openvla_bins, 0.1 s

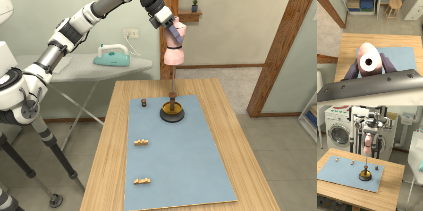R 67 -259 707, 58 58 57, 25 54 -80, 56. Base. Camera 680, -2 -76 -65

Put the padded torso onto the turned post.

128 130 129 128 128 128 108 128 128 128
